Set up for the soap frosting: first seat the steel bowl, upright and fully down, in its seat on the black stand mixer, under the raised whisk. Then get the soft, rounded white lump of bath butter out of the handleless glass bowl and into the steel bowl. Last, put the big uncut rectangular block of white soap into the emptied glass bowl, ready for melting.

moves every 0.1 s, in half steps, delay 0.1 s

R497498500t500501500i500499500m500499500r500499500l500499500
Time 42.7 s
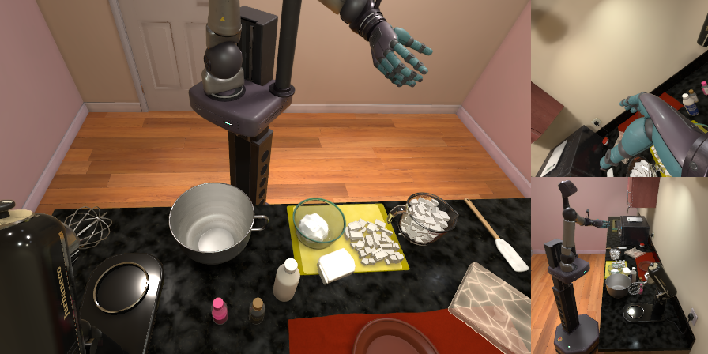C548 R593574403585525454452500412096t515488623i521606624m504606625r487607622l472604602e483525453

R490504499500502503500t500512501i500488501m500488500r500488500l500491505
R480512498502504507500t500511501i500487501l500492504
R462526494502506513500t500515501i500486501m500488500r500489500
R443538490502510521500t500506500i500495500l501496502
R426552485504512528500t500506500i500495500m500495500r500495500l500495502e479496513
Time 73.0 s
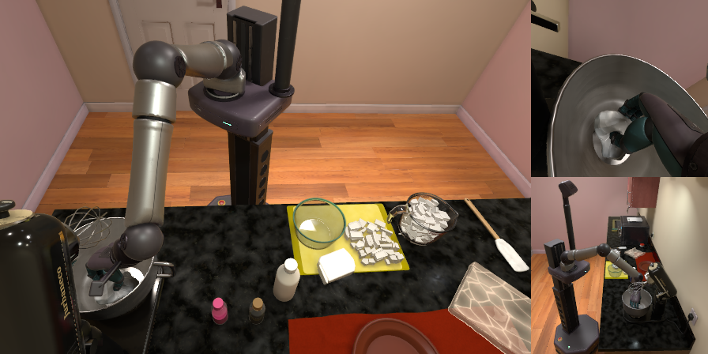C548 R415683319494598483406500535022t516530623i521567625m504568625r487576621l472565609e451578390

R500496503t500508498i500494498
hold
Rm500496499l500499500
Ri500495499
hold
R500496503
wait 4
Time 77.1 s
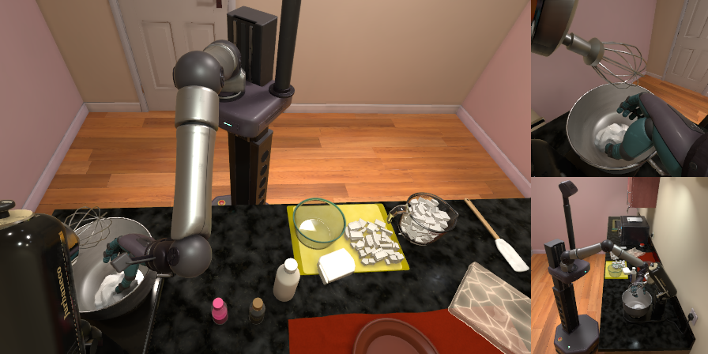C548 R427658316442576470448494585062t515508624i521585626m504585626r487586622l472588609e471580386

R570428508488504516500
R578432513498494514500
R585434517505486513500
R594438523513478512500
R600442528519474509500
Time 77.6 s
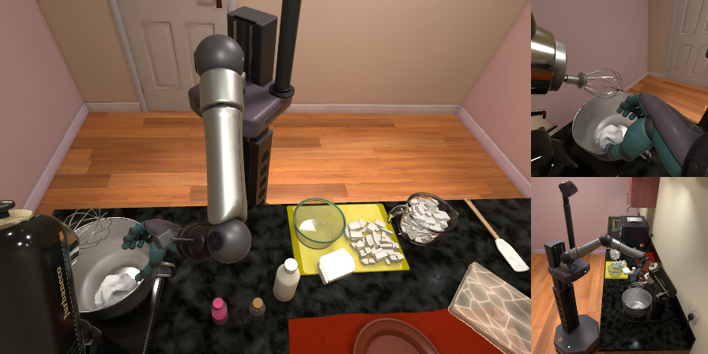C548 R442644317435568466448493585062t515508624i521585626m504585626r487586622l472588609e482573389

R607450529523470511500
R610458529526468511500
R610470526527464512500
R608478525529464510500
R605486522529462510500
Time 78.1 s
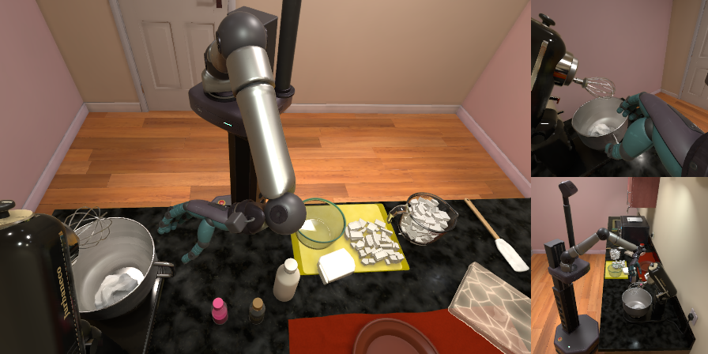C548 R464636322438569463432476569062t515508624i521585626m504585626r487586622l472588609e492564395

R603494522529462510500
R598498521530460512500e553494522
R595500521530460512500
R593502519530460512500
R590504519529462510500
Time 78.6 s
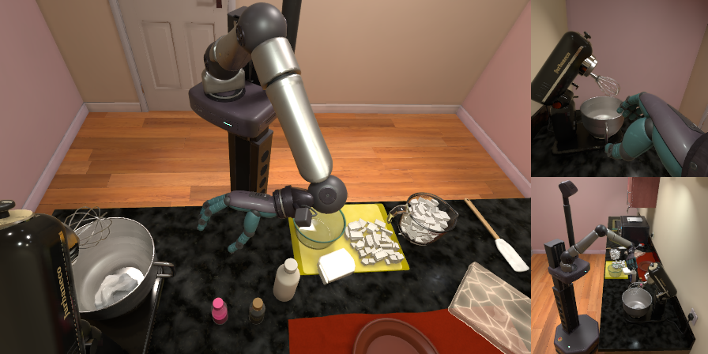C548 R485635326443572462419458541062t515508624i521585626m504585626r487586622l472588609e502562401

R588504517529462510500
R587504519529462510500
R587502519529460510500
R585502517530460512500
R585502517530460512500
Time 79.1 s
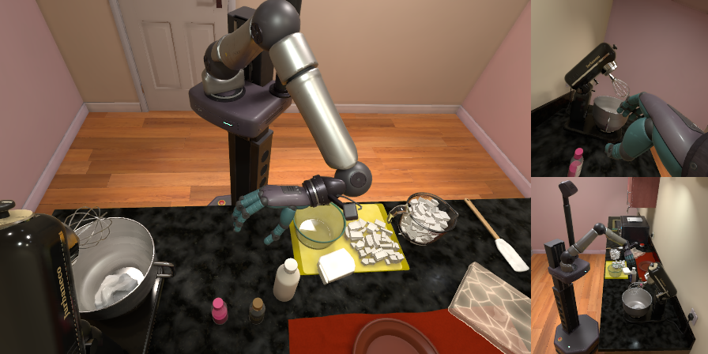C548 R503636329447576462416446508062t515508624i521585626m504585626r487586622l472588609e509561405

R584502516530460512500
R584502516529460510500
R584502516529462510500
R584502516529462510500
R585502517529462510500
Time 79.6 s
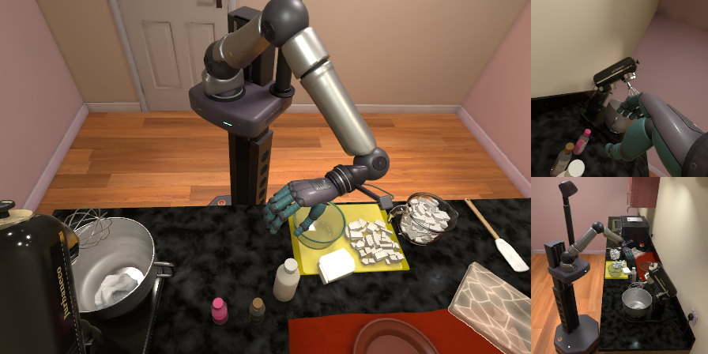C548 R521637332451580464423441474062t515508624i521585626m504585626r487586622l472588609e513560408

R585502517529460510500
R585502517529460510500
R587504516530460512500
R587506516530460512500e526506513
R587508516530460512500
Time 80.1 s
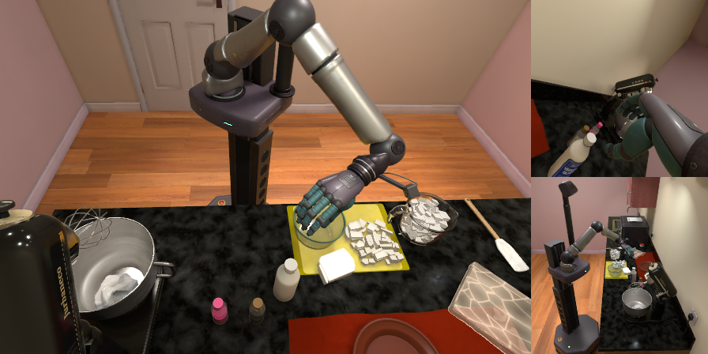C548 R539638335454583468440445443062t515508624i521585626m504585626r487586622l472588609e517559411

R587510516529460510500
R584514516529460510500
R582520515529460510500
R580528515529460510500
R574536515529462510500
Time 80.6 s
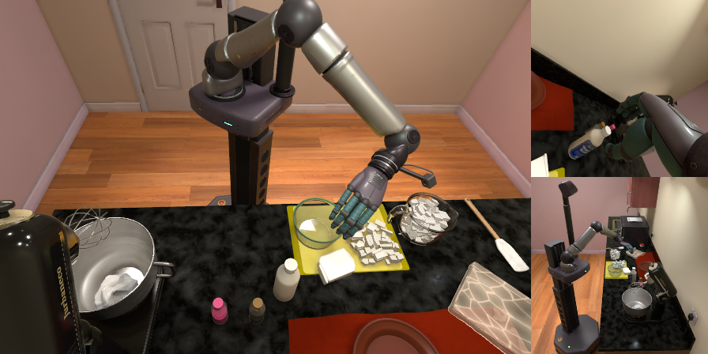C548 R556641338455585473463455418062t515508624i521585626m504585626r487586622l472588609e521561413

R567546514529462510500
R560554512529462510500
R554564513529460510500
R548570510530460509500
R540578510530460509500
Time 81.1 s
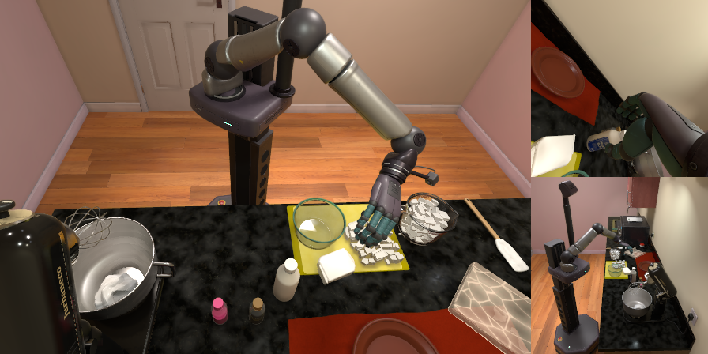C548 R570652340454586479491472405062t515508624i521585626m504585626r487586622l472588609e524566411

R536584509530460509500
R529590508529460510500
R526592508529462510500
R521586506526466511500
R519576507523470508500
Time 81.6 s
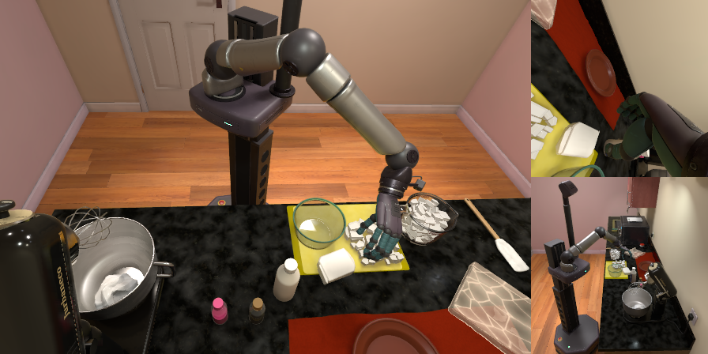C548 R577669342453587484519493402062t515508624i521585626m504585626r487586622l472588609e525574406

R514560505517476505500
R509544505513482504500
R504526504e506516497
R502512504504494501500
hold
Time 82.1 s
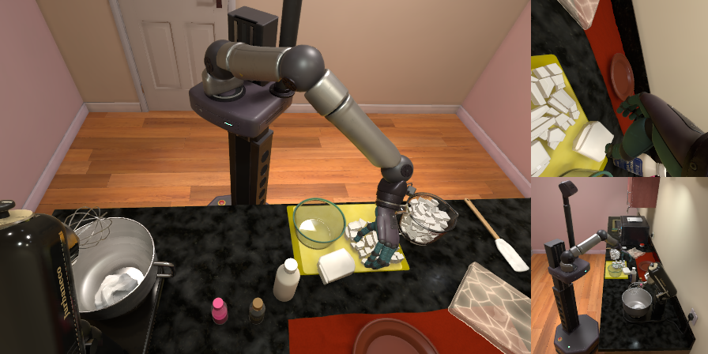C548 R579680343451586487533504406062t515508624i521585626m504585626r487586622l472588609e525581402

hold
hold
R494502500t500494500i500506500m500506500r500506500l500505499
R490508502t500485500i500515500m500516500r500515500l500513495
R486518503t500485500
R482526505i500510500
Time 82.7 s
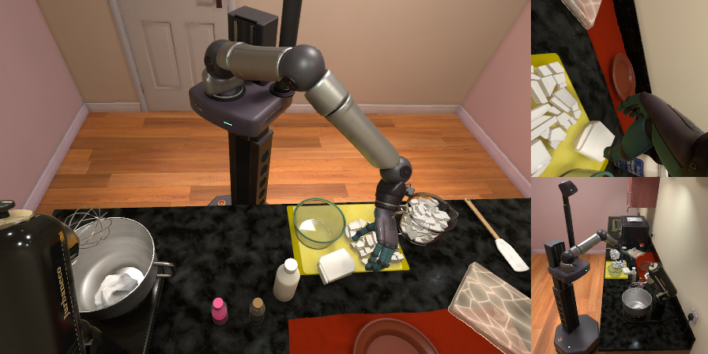C548 R579681343451586487534505406082t515499625i521595626m504595626r487596622l472596607e525581402

R476534505500502500500
R470538505
R469542504
R469544504
R469544504
